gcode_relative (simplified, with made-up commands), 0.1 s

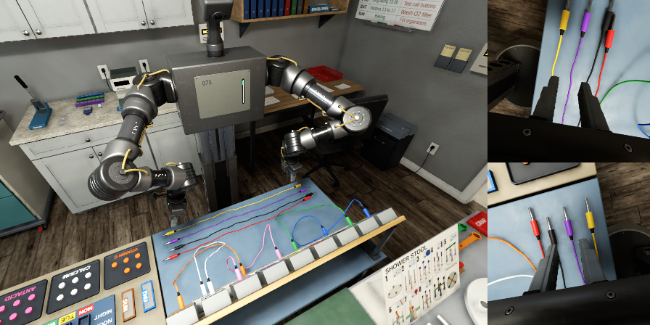R 296 -311 138, 3 -28 -96, -100 -5 -1, 27. L 248 284 142, -6 14 -99, 100 7 -5, 27. Base. Camera 952 -231 944, -72 27 -64, 36 93 -1

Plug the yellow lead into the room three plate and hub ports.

T1 G91 G1 X-13.3 Y-4.1 Z-8.3 A-1.9 B0.3 C-2.3 S27.3
T2 G91 G1 X-10.2 Y18.3 Z-8.9 A3.2 B0.0 C1.0 S26.7
